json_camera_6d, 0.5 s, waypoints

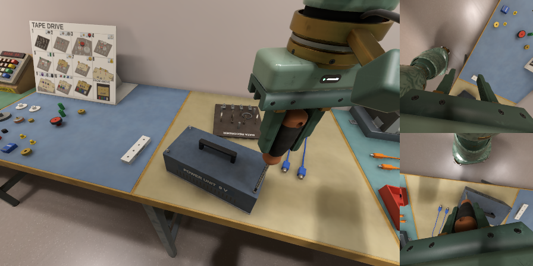R 114 12 244, -1 73 69, -99 6 -8, 33. L -361 -66 259, 1 74 68, 0 -68 74, 50. Base. Head 0 43. Camera 1252, 0 -73 -68
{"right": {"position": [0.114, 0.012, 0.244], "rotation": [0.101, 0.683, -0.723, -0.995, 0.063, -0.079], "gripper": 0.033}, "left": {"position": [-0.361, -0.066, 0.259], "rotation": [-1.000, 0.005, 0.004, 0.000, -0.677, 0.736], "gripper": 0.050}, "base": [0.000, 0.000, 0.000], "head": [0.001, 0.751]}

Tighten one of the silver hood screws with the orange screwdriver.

{"right": {"position": [0.112, 0.016, 0.248], "rotation": [-0.471, 0.600, -0.646, -0.882, -0.327, 0.339], "gripper": 0.000}, "left": {"position": [-0.361, -0.066, 0.259], "rotation": [-1.000, 0.005, 0.004, 0.000, -0.677, 0.736], "gripper": 0.050}, "base": [0.000, 0.000, 0.000], "head": [0.000, 0.752]}
